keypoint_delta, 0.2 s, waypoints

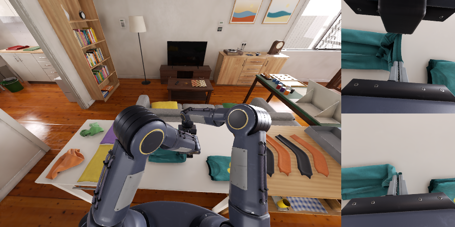R 108 643 465, 6 100 0, 100 -6 -5, 4. L 108 643 369, 7 93 37, 100 -5 -6, 2. Base. Camera 1596, 0 66 75, 100 0 0

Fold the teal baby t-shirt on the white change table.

R475490501500500500509499500 L473490501499500500508501500 B500500500
